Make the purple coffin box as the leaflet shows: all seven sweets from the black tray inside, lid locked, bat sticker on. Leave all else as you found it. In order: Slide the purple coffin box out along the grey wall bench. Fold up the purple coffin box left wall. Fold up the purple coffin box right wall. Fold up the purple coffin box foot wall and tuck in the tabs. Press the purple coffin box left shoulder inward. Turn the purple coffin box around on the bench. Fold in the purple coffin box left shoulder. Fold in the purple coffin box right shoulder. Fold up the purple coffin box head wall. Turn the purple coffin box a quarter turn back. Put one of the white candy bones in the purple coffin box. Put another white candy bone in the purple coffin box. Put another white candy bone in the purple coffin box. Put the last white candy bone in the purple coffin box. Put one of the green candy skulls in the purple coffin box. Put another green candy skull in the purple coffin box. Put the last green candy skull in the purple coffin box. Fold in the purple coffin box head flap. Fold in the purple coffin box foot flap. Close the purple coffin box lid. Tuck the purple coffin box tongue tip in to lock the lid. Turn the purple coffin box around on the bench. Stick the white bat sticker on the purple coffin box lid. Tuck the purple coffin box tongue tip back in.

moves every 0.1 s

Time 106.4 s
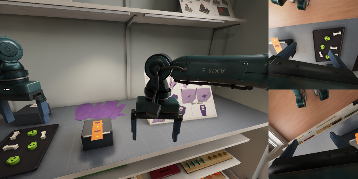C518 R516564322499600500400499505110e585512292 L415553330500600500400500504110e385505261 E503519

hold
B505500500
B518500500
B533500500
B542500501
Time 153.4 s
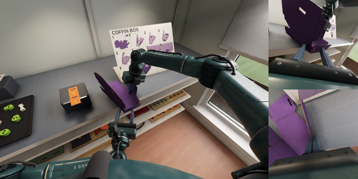C543 R494614367479598493590522538001e564552325 L489613336507500600600500493050e415598262 E486543

hold
R500503494496498504500 L499500505
R500503494495498507500 L500500507
R500503494496498506500 L498500508
L494499510
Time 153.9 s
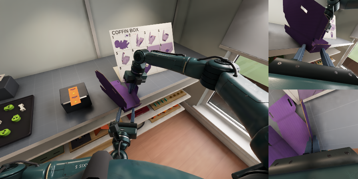C543 R494614367473596490588529538001e566554324 L490613337507500600600500493051e415598263 E486543

R500504494 L491499511
L489499512
R500504494498498499500 L488499514
L487500515
hold
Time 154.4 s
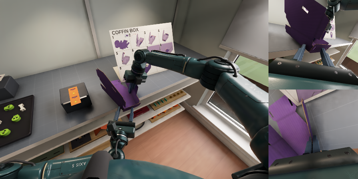C543 R494614368472595490588530536002e566554324 L488612338509500600600500491051e413597263 E486543

hold
hold
L493499510
L495499507
L497498504
L498498501
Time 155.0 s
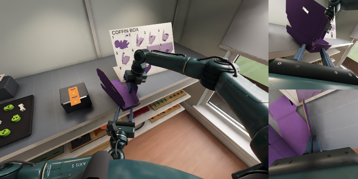C543 R494614368472595490588530536002e566554324 L488612337508500600600500492051e413597262 E486543

hold
L497499503
hold
hold
R501504495499497503500
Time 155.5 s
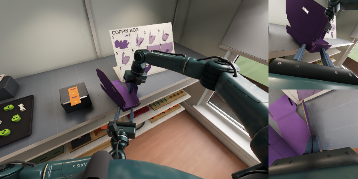C543 R494614367472595489588530536002e566554324 L488612337507500600600501493051e414597262 E486543

R501504495498497506500 L496499505
L494499507
R501505495498497501500 L492498509
L490498510
L489499512
